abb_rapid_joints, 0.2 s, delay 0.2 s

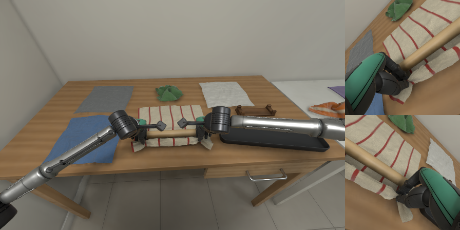R joints 82 48 -100 115 -140 67 -101, 471 -115 915, -4 0 -100, 100 2 -4, 0, tips 15 39 126, 22 49 125, 8 49 126, -13 47 122, -28 49 109. L joints 34 40 -49 117 21 -84 56, 461 122 912, -3 1 -100, -100 -2 3, 0, tips 15 -38 125, 21 -50 125, 6 -48 126, -12 -47 122, -28 -49 109. Torso joints 324. Base. Head 0 40. Camera 107 0 1385, 73 0 -68, 0 -100 0
T_ROB_R: MoveAbsJ [81.7,47.9,-100.2,114.9,-140.1,66.7,-100.6], vmax, fine, tool0;
T_ROB_R: g_MoveTo 0.0;
T_ROB_R: Set_thumb [15.4,39.3,125.7];
T_ROB_R: Set_index [22.2,49.4,125.4];
T_ROB_R: Set_middle [8.0,49.2,126.3];
T_ROB_R: Set_ring [-12.7,47.3,121.7];
T_ROB_R: Set_little [-27.8,49.0,109.3];
T_ROB_L: MoveAbsJ [34.5,39.9,-49.5,117.3,21.2,-84.3,55.6], vmax, fine, tool0;
T_ROB_L: g_MoveTo 0.0;
T_ROB_L: Set_thumb [14.8,-37.9,125.0];
T_ROB_L: Set_index [21.3,-49.7,125.4];
T_ROB_L: Set_middle [5.6,-47.8,125.7];
T_ROB_L: Set_ring [-12.4,-46.8,121.7];
T_ROB_L: Set_little [-27.8,-49.3,109.1];
Set_torso [323.7];
Set_base [0.0,0.0,0.0];
Set_head [0.0,40.1];

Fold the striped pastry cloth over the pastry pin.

T_ROB_R: MoveAbsJ [83.9,45.0,-98.0,107.6,-130.6,66.1,-107.8], vmax, fine, tool0;
T_ROB_R: Set_thumb [19.9,78.6,105.2];
T_ROB_R: Set_index [18.5,30.3,116.7];
T_ROB_R: Set_middle [4.7,37.2,119.9];
T_ROB_R: Set_ring [-12.7,48.0,121.6];
T_ROB_R: Set_little [-27.7,49.2,109.3];
T_ROB_L: MoveAbsJ [39.8,35.9,-47.7,110.4,27.2,-87.6,51.3], vmax, fine, tool0;
T_ROB_L: g_MoveTo 0.4;
T_ROB_L: Set_thumb [19.5,-75.2,105.6];
T_ROB_L: Set_index [18.7,-28.3,114.4];
T_ROB_L: Set_middle [4.9,-36.9,119.6];
T_ROB_L: Set_ring [-12.4,-47.6,121.6];
T_ROB_L: Set_little [-27.7,-49.6,109.1];
Set_base [-0.1,0.1,0.0];
